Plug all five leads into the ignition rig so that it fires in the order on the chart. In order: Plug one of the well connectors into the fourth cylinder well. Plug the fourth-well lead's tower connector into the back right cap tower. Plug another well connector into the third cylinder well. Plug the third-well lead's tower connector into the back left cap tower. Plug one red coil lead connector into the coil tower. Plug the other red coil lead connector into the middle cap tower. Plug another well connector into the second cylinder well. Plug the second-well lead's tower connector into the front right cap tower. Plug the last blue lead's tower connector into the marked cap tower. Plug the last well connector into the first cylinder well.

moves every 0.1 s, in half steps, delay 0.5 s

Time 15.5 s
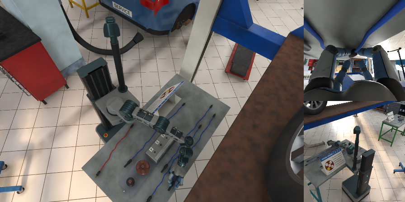C559 R554834276471567432547448429032t500475657i525500657m500526658r474500657e529769363

Rt500522488i466500477m500482487r518500487
R497502499t500517491i473500483m500488492r512500492
Rt500511495i480500489m500495497r505500497
Rt500509496i483500491m500498499r503500499
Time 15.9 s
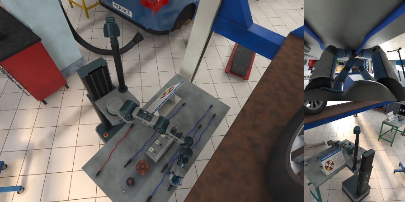C559 R554835276471567432547448429012t500478655i522500655m500509649r491500649e529770362

Rt500513494i479500488m500493496r507500496
R498502501t500517491i473500483m500487491r513500491
R491494503t500520489i469500480m500483488r517500488e489482493
R479482507t500522488i466500477m500481486r519500486
R470470511t500517491i472500483m500487492r513500492
R466462518t500513494i478500488m500493496r507500496
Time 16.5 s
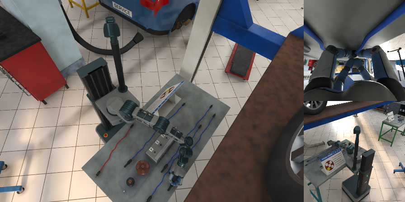C559 R554835276471567432547448429014t500477655i522500655m500510649r490500649e529770362

R464450530502500499500t500510495i482500490m500497498r503500498
R458436538504500501500t500511495i481500489m500495497r505500497
R456418550504500501500t500514493i476500486m500491494r509500494
R457408558506500498500t500517491i473500483m500487491r513500491
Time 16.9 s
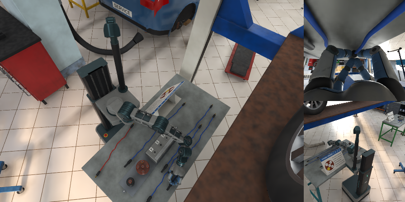C559 R551833277471567432547448429012t500478655i521500655m500509649r491500649e527765361

R455406563509502497500t500520489i469499480m500484488r517500488
R449412565515502495500t500522488i466499477m500481486r519500486
R447424566522504490500
R446434564526506484500
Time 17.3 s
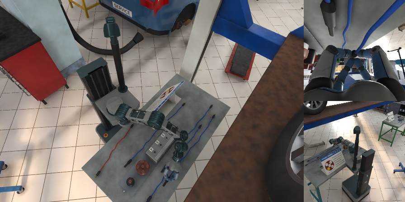C559 R543821284472568432548448429014t500477655i522500655m500510649r490500649e519748362

R449448559531508478500
R451458554535510475500
R455466546540512469500
R459472540540514464500
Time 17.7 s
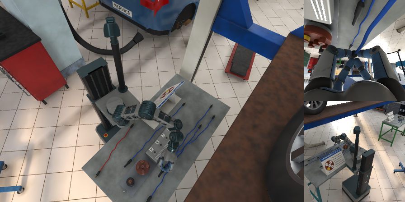C559 R533803297475574437546452425012t500478654i521500655m500509648r491500649e504727369

R462476537540514462500
R466478536539514461500
R469480532540514458500e392492490
R472484529540516456500
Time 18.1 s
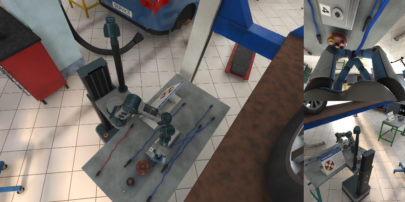C559 R522793310486589456534463414012t500478654i521500655m500509648r491500649e481713372

R476488528541516455500
R485494529541516454500
R493506528539516454500
R502520525537516455500
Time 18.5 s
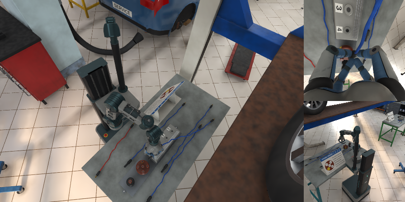C559 R515789319508598482517481403012t500478654i521500655m500509648r491500649e456708371

R518538519534516458500i466499477
R527554511528514465500t500521489i466499477
R519560500518510474500i466499477
R507558491509506484500i466499477
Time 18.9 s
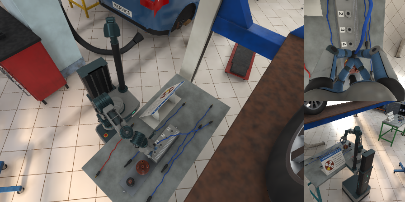C559 R512787326537593505503504400012t500478654i521500655m500509648r491500649e440708370

R499548485504502492500i466499477
R498538488i466499477
R497522492t500519490i469499479m500484489r516500489
Rt500514494i476498486m500491495r509500495
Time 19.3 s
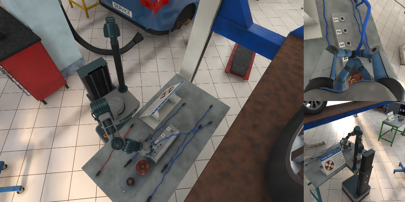C559 R516796330561577518496526404012t500478654i521500655m500509648r491500649e437710363

Rt500513494i477498486m500492495r508500495
Rt500511495i480498489m500495497r506500497
Rt500507497i487498493m500501500r499500500
Ri487498493
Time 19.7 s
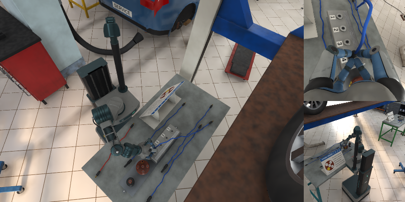C559 R516805328565574520496529404012t500478654i521500655m500509648r491500649e440713354

Ri486498493
R502500499i486498493
R502502499501500496500i486498493
R503502497501500491500i486498493
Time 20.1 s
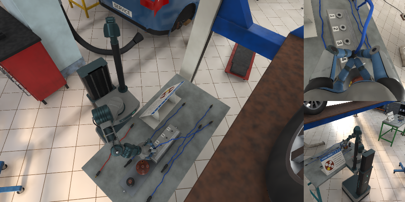C559 R516806328565574519496529404014t500477655i521500655m500510649r490500650e440713354

R502504495500500489500i486498493
R504504494500500489500i486498493
R505504496501500491500i486498493
R503504497501500491500i486498493
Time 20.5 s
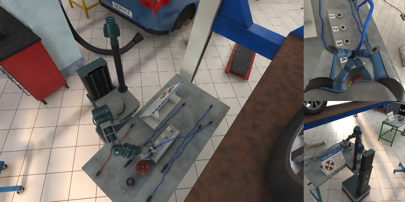C559 R516806328565574519496529404016t500477655i522500655m500511650r488500650e440713354

R502506499502500493500i486497493
R500508500i486497493
R500508500i486497493
R500510500i486497493
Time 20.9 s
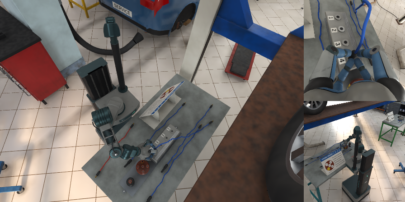C559 R517807327570569520498529404016t500477655i522500655m500511650r488500650e440715351

R500510500i486497493
R500510500i486497493
R501514502i486497493
R501518502i486497493
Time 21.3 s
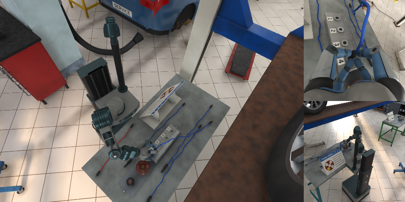C559 R517808327572566521499530405016t500477655i522500655m500511650r488500650e440717348

R500520500i486497493
R500520500i486497493
R498522501t500509496i483497491m500496498r504500498
R500524500t499512495i479497489m500492496r508500496
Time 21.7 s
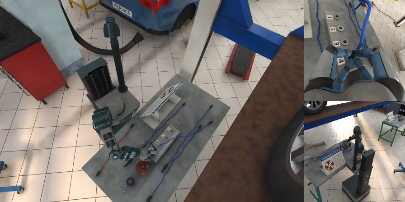C559 R517810327572566520499530405016t500477655i522500655m500511650r488500650e440717347

R500522500t499514493i475497485m500489493r511500493
R499524498t499517492i471497482m500486491r514500491
R502524499t499519490i468497479m500484488r517500488
R500520500t499521488i465497476m500481486r520500486
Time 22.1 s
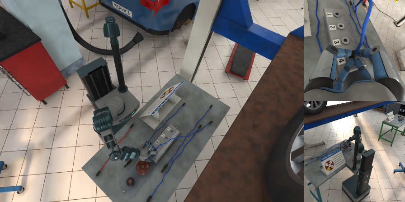C559 R517814327573566521500530405016t500477655i522500655m500511650r488500650e441719345

R500518500i465497476
R500518500i465497476m500482487r519500486
Rt499521489i465497476
Ri465497476
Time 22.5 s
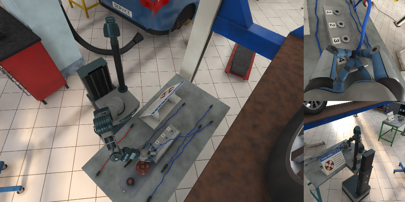C559 R517817327573565521500530405013t500477655i522500655m500509649r490500649e442721343

Ri465497476
Ri465497476
Ri465497476
R500506500i465497476
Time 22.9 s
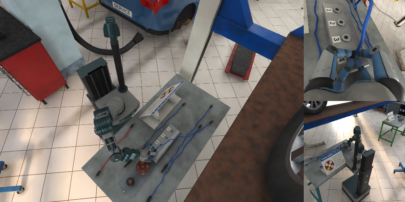C559 R517819327573565521500530405012t500478654i522500655m500508648r491500649e443722341

R500504500i465497476
R500500500i465497476
R500496500i465497476
Ri465497476
Rt499516493i471497482m500488492r513500492
Rt499515493i472497483m500489493
Rt499518491i469497479m500485490r516500489
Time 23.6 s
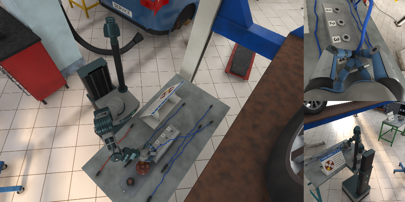C559 R517819327573566521500530405012t500478654i522500655m500508648r490500649e443722342

Rt500515492i474497484m500487491r514500491
R502500499t500505498i491499496m500496497r505500497
Rt500499500i501500500m500501500r499500500
Rt500497500i503500500m500503500r497500500
Rt500497500i503500500m500503500r497500500
R497498499
R493498498
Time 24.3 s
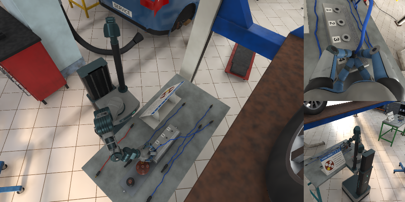C559 R517818327572566521500530405012t500478655i521500655m500509649r490500649e443721342

R482496496
R472494493i501500500m500505502r496500502
R460488489t500498501i503500501m500511505r490500505
R454478485498500501500t500497502i504500502m500514506r487500506
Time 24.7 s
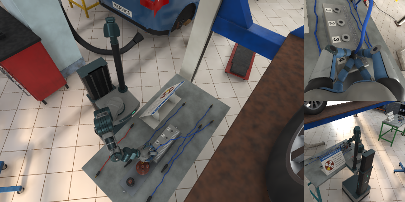C559 R518818327572566521500530405019t500474655i525500655m500512649r487500650e443721342

R457460479491494499500t500496502i504500502m500512505r488500505
R467444474483488495500i503500501m500508503r492500503
R486440467471480491500i502500501m500505502r495500502
R504444463462472488500r497500501
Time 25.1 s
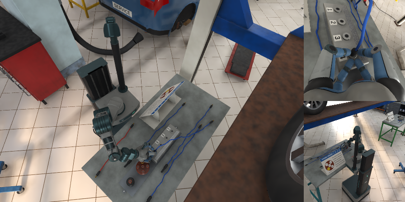C559 R514817326572566520499530405022t500473655i526500655m500514650r486500650e440721342

R512450464457470488500i501500500m500502501r498500501
R513454466455468488500
R509456467455468488500e489502504
R509458467454470489500
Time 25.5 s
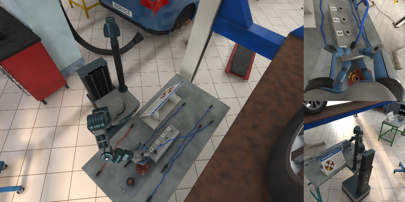C559 R505809322573566519503524403040t500469657i530500657m500528656r472500656e432718346

R506458470454470489500
R507458472452468490500
R505458473452468492500
R504458475450470492500
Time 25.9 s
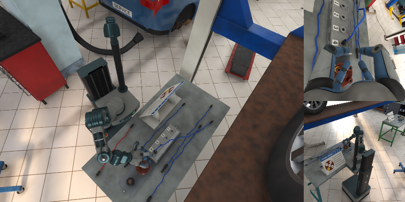C559 R507798314575565515525493404043t500469657i531500657m500531657r469500657e431716349

R503458478450470492500
R503458478451470494500
R500458477450470497500
R499458479450470497500
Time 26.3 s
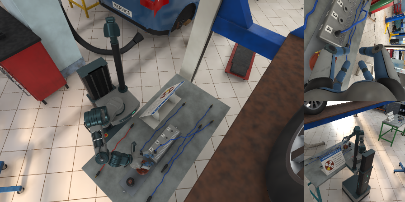C559 R508789307576564510545459420043t500469657i531500657m500531657r469500658e429716349

R498458484450470497500
R496458484451470499500
R495456485449472501500
R495456487449472501500
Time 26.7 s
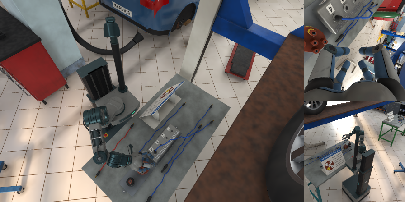C559 R509780302578563505557433452043t500469657i531500657m500531657r469500658e428716351

R496460489451472500500
R493462487454474502500
R493462487456476503500
R494466489459478504500
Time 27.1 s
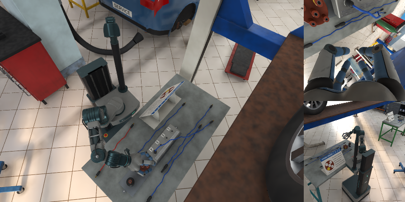C559 R509771298578562500562422493043t500469657i531500657m500531657r469500658e427715353

R495472491463480505500
R495478493470482504500
R497486497482490502500
R499496498
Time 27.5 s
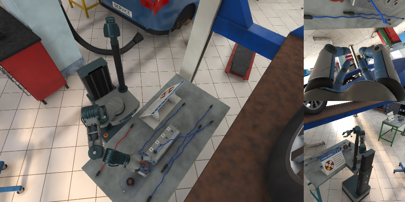C559 R507762295579561493560427534043t500469657i531500657m500531657r469500658e425713356

hold
hold
B497500502
B489500509
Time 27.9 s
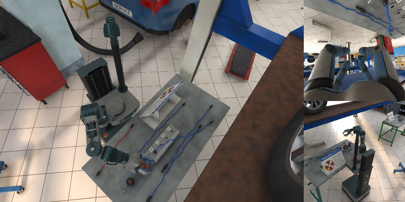C559 R506756293578562488555442561043t500469657i531500657m500531657r469500658e424713357

B478500520
B466499530
R499498504 B456498539
B449498545
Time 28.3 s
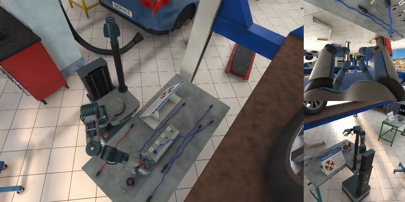C559 R506756293578561488554444563043t500469657i531500657m500531657r469500658e424712358

R501498502 B443497548
B438497552
B435497554
B436497553
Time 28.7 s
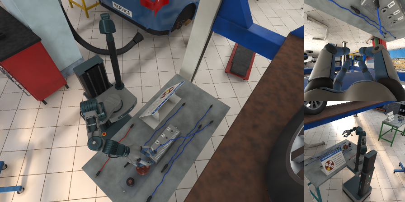C559 R508756307579561493549444567043t500469657i531500657m500531657r469500658e422712364

B439497552
B445497547
B452498541
B460498532
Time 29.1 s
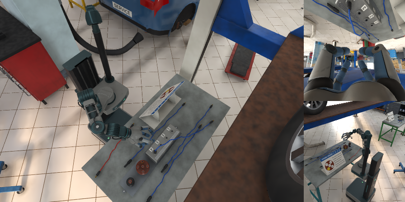C559 R508756339579561505538444573043t500469657i531500657m500531657r469500658e414712382

B470499524
B482499514
R501502496
B506500504
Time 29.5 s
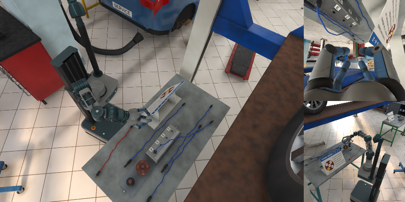C559 R503755371577561518526444579043t500469657i531500657m500531657r469500658e403712399

B517500510
B528500519
B538501525
R504502501 B547501531
